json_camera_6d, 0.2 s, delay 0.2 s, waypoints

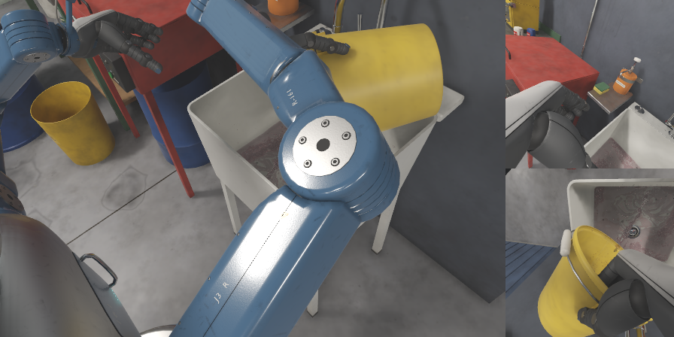R 179 -236 778, 99 -10 1, 5 60 80, 0, tips 23 53 176, 30 73 179, 6 70 176, -18 71 173, -38 82 154. L -240 -294 916, 83 26 50, 18 72 -67, 136, tips 21 15 175, 30 -148 177, 6 -149 178, -18 -150 173, -40 -147 146. Camera 1630, -10 -60 -79
{"right": {"position": [0.179, -0.236, 0.778], "rotation": [0.088, 0.794, -0.601, 0.049, 0.600, 0.799], "gripper": 0.000, "thumb": [0.023, 0.053, 0.176], "index": [0.030, 0.073, 0.179], "middle": [0.006, 0.070, 0.176], "ring": [-0.018, 0.071, 0.173], "little": [-0.038, 0.082, 0.154]}, "left": {"position": [-0.240, -0.294, 0.916], "rotation": [0.529, -0.646, -0.550, 0.178, 0.719, -0.672], "gripper": 0.136, "thumb": [0.021, 0.015, 0.175], "index": [0.030, -0.148, 0.177], "middle": [0.006, -0.149, 0.178], "ring": [-0.018, -0.150, 0.173], "little": [-0.040, -0.147, 0.146]}}

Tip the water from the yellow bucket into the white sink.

{"right": {"position": [0.169, -0.237, 0.781], "rotation": [0.141, 0.785, -0.603, 0.102, 0.595, 0.798], "gripper": 0.000, "thumb": [0.019, 0.083, 0.164], "index": [0.027, 0.046, 0.166], "middle": [0.007, 0.061, 0.171], "ring": [-0.017, 0.065, 0.171], "little": [-0.038, 0.081, 0.154]}, "left": {"position": [-0.240, -0.293, 0.916], "rotation": [0.529, -0.646, -0.551, 0.179, 0.719, -0.671], "gripper": 0.136, "thumb": [0.021, 0.015, 0.175], "index": [0.030, -0.148, 0.177], "middle": [0.006, -0.149, 0.178], "ring": [-0.018, -0.150, 0.173], "little": [-0.040, -0.147, 0.146]}}
